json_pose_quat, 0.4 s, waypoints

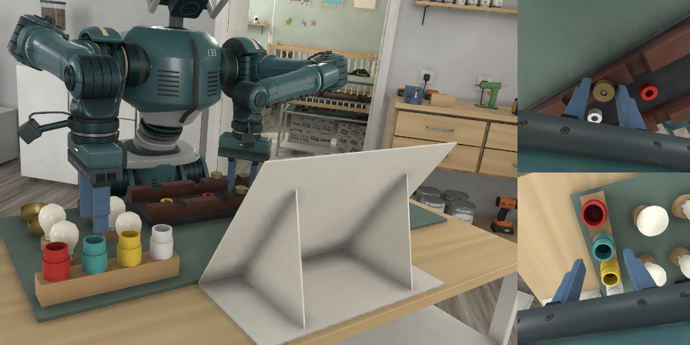R 596 -404 132, 0 0 -100, -100 2 0, 54. L 422 -15 69, 0 0 -100, -70 -71 0, 36. Base. Camera 1290 -630 444, -76 58 -30, 58 81 10
{"right": {"position": [0.596, -0.404, 0.132], "rotation": [0.001, -0.701, 0.713, 0.000], "gripper": 0.054}, "left": {"position": [0.422, -0.015, 0.069], "rotation": [0.002, 0.924, -0.381, 0.000], "gripper": 0.036}, "base": [0.000, 0.000, 0.000]}

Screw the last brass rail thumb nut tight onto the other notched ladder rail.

{"left": {"rotation": [0.001, 0.989, -0.150, 0.000]}}
